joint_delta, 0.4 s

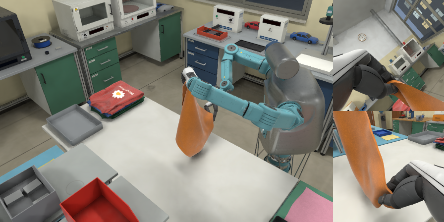R joints 113 31 -116 125 31 -38 138, 455 40 158, -11 69 -72, 99 12 -4, 0, tips 16 36 126, 22 50 125, 4 49 126. L joints -34 134 60 60 -3 61 123, 591 227 523, 27 -59 -76, -38 66 -65, 0, tips 14 -37 125, 21 -48 125, 4 -47 125. Torso joints 249. Base. Camera 490 1357 1204, 14 -79 -60, -99 -15 -4

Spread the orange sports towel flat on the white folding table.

R636458504575674325507501t504536483i497478488m502489494 L487512442458459490516500t504467484i497521490m502510494 B500500500
